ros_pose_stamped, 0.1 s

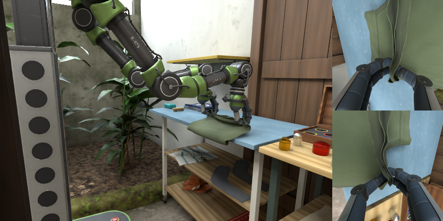R 701 -235 861, 52 11 -85, 83 17 53, 0, tips 0 -9 146, 12 6 147, -12 8 148. L 681 -30 866, 53 0 -85, -85 0 -53, 0, tips 0 17 143, 12 0 145, -12 1 146. Base. Camera 11 -909 1073, 40 90 -18, 92 -40 0
right_pose: {position: {x: 0.7006, y: -0.2349, z: 0.8607}, orientation: {x: 0.606, y: 0.746, z: 0.214, w: 0.174}}
right_gripper: {position: 0.0000}
right_thumb: {thumb_x: 0.0000, thumb_y: -0.0087, thumb_z: 0.1460}
right_index: {index_x: 0.0115, index_y: 0.0062, index_z: 0.1473}
right_middle: {middle_x: -0.0115, middle_y: 0.0078, middle_z: 0.1477}
left_pose: {position: {x: 0.6806, y: -0.0296, z: 0.8655}, orientation: {x: -0.680, y: 0.679, z: -0.198, w: 0.196}}
left_gripper: {position: 0.0000}
left_thumb: {thumb_x: 0.0000, thumb_y: 0.0174, thumb_z: 0.1433}
left_index: {index_x: 0.0115, index_y: 0.0002, index_z: 0.1449}
left_middle: {middle_x: -0.0115, middle_y: 0.0011, middle_z: 0.1461}
base: {forward: 0.0000, left: 0.0000, turn_left: 0.000}

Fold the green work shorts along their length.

right_pose: {position: {x: 0.7063, y: -0.2344, z: 0.8493}, orientation: {x: 0.609, y: 0.750, z: 0.202, w: 0.163}}
right_thumb: {thumb_x: 0.0000, thumb_y: 0.0190, thumb_z: 0.1292}
right_index: {index_x: 0.0115, index_y: -0.0155, index_z: 0.1356}
right_middle: {middle_x: -0.0115, middle_y: -0.0156, middle_z: 0.1356}
left_pose: {position: {x: 0.6872, y: -0.0296, z: 0.8513}, orientation: {x: -0.683, y: 0.682, z: -0.184, w: 0.182}}
left_thumb: {thumb_x: 0.0000, thumb_y: -0.0026, thumb_z: 0.1343}
left_index: {index_x: 0.0115, index_y: 0.0147, index_z: 0.1365}
left_middle: {middle_x: -0.0115, middle_y: 0.0195, middle_z: 0.1355}
base: {forward: 0.0002, left: 0.0000, turn_left: 0.000}
